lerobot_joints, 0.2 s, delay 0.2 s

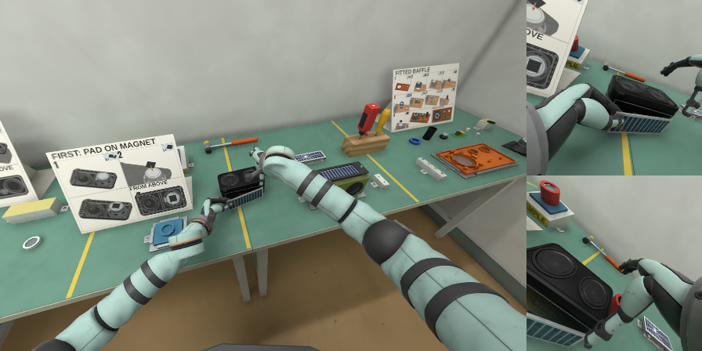R joints 64 14 -43 70 37 -64 59, 652 43 100, 24 17 -96, 92 29 28, 81, tips 13 -24 96, 18 103 96, 4 103 97. L joints 18 31 -31 107 -1 -47 137, 545 130 45, 57 -71 -41, -78 -63 3, 0, tips 12 -34 105, 17 -44 106, 3 -46 105. Torso joints 238. Base. Head 2 37. Camera 149 3 566, 71 2 -70, 3 -100 0
{"right_j1.pos": 64.0, "right_j2.pos": 14.2, "right_j3.pos": -43.0, "right_j4.pos": 69.9, "right_j5.pos": 37.2, "right_j6.pos": -64.2, "right_j7.pos": 59.1, "right_grip.pos": 100, "right_thumb_x.pos": 12.5, "right_thumb_y.pos": -23.9, "right_thumb_z.pos": 95.7, "right_index_x.pos": 18.0, "right_index_y.pos": 102.6, "right_index_z.pos": 96.3, "right_middle_x.pos": 3.7, "right_middle_y.pos": 102.9, "right_middle_z.pos": 97.0, "left_j1.pos": 18.1, "left_j2.pos": 30.7, "left_j3.pos": -31.1, "left_j4.pos": 107.3, "left_j5.pos": -1.4, "left_j6.pos": -46.9, "left_j7.pos": 136.6, "left_grip.pos": 0, "left_thumb_x.pos": 12.1, "left_thumb_y.pos": -34.5, "left_thumb_z.pos": 104.7, "left_index_x.pos": 16.7, "left_index_y.pos": -44.4, "left_index_z.pos": 105.8, "left_middle_x.pos": 3.2, "left_middle_y.pos": -45.9, "left_middle_z.pos": 104.9, "t1.pos": 238.2, "forward.pos": 0.0, "left.pos": 0.0, "turn_left.pos": 0.0, "pan.pos": 1.5, "tilt.pos": 36.9}

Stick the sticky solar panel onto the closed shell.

{"right_j1.pos": 64.0, "right_j2.pos": 14.2, "right_j3.pos": -43.0, "right_j4.pos": 69.9, "right_j5.pos": 37.2, "right_j6.pos": -64.2, "right_j7.pos": 59.1, "right_grip.pos": 100, "right_thumb_x.pos": 13.1, "right_thumb_y.pos": -23.4, "right_thumb_z.pos": 95.5, "right_index_x.pos": 17.9, "right_index_y.pos": 102.6, "right_index_z.pos": 96.2, "right_middle_x.pos": 3.8, "right_middle_y.pos": 102.7, "right_middle_z.pos": 97.8, "left_j1.pos": 18.0, "left_j2.pos": 30.1, "left_j3.pos": -30.8, "left_j4.pos": 105.9, "left_j5.pos": -4.3, "left_j6.pos": -43.5, "left_j7.pos": 136.7, "left_grip.pos": 0, "left_thumb_x.pos": 14.6, "left_thumb_y.pos": -52.4, "left_thumb_z.pos": 97.4, "left_index_x.pos": 16.4, "left_index_y.pos": -32.1, "left_index_z.pos": 100.8, "left_middle_x.pos": 3.6, "left_middle_y.pos": -40.2, "left_middle_z.pos": 102.2, "t1.pos": 238.2, "forward.pos": 0.0, "left.pos": 0.1, "turn_left.pos": 0.0, "pan.pos": 1.6, "tilt.pos": 36.9}
